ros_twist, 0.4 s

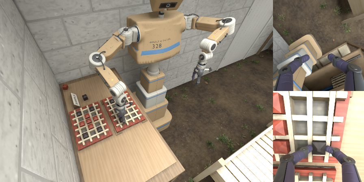R 350 -476 856, 0 -1 -100, 100 2 0, 29, tips 0 -22 146, 0 23 146. L 367 143 977, 0 0 -100, 88 -47 0, 45, tips 0 31 146, 0 -31 146. Base. Camera 874 -635 1718, -61 32 -73, 45 89 1

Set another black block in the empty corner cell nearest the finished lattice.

right_twist: {linear: {x: 0.000, y: 0.000, z: 0.000}, angular: {x: 0.00, y: 0.00, z: 0.00}}
right_gripper: {position: 0.039}
right_thumb: {thumb_x: 0.000, thumb_y: -0.049, thumb_z: 0.011}
right_index: {index_x: 0.000, index_y: 0.066, index_z: 0.017}
left_twist: {linear: {x: 0.000, y: 0.000, z: 0.000}, angular: {x: 0.00, y: 0.00, z: 0.00}}
left_gripper: {position: 0.045}
left_thumb: {thumb_x: 0.000, thumb_y: 0.000, thumb_z: 0.000}
left_index: {index_x: 0.000, index_y: 0.000, index_z: 0.000}
cmd_vel: {linear: {x: 0.000, y: 0.000}, angular: {z: 0.000}}
